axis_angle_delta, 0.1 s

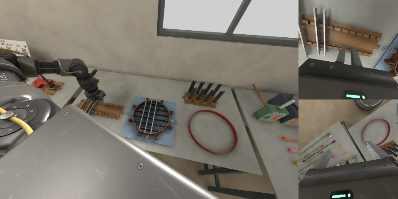R 418 -476 460, 0 0 -100, 0 100 0, 110. L 311 543 90, 1 0 -100, 32 -95 0, 18. Base. Head 30 53. Camera 115 37 692, 52 30 -80, 50 -87 0

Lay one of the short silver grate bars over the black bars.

right position: 0.0 0.0 0.0
left position: -1.8 4.6 -0.9; rotation: 0.33 -0.21 0.92 0.1
base: 0.0 0.0 0.0
